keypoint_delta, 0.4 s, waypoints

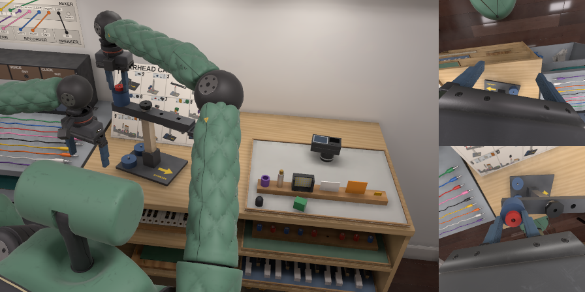R -326 661 1229, 1 100 0, 97 -1 -25, 41. L -362 729 935, 0 100 0, -89 0 45, 110. Base. Camera 966, 1 59 81, 100 -2 0

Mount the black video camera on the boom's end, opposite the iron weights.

R525466500500500497502500504 L500500500499500500499500500 B500500500
